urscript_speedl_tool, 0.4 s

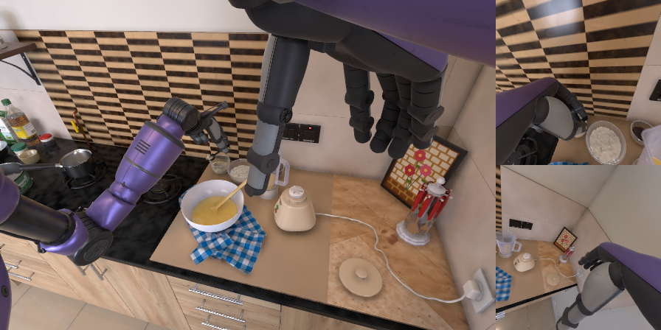R 88 226 300, 0 100 0, 87 0 49, 168, tips 26 -19 216, 37 182 218, 7 183 219, -22 184 213, -49 181 180. L -137 653 953, 39 91 13, 29 1 -96, 7, tips 26 -62 218, 42 -96 220, 11 -95 220, -18 -75 98, -39 -73 89. Camera 823, -3 63 78, 100 5 0

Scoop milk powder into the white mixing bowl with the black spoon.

speedl(in_tool([0.000, 0.000, 0.000, 0.00, 0.00, 0.00]), a=5) # right
rq_move(0) # right
set_thumb([0.000, 0.000, 0.000]) # right
set_index([0.000, 0.000, 0.000]) # right
set_middle([0.000, 0.000, 0.000]) # right
set_ring([0.000, 0.000, 0.000]) # right
set_little([0.000, 0.000, 0.000]) # right
speedl(in_tool([-0.006, 0.125, -0.084, -0.06, -0.24, 0.14]), a=5) # left
rq_move(255) # left
set_thumb([0.000, 0.000, 0.000]) # left
set_index([0.000, 0.000, 0.000]) # left
set_middle([0.000, 0.000, 0.000]) # left
set_ring([0.000, 0.000, 0.000]) # left
set_little([0.000, 0.000, 0.000]) # left
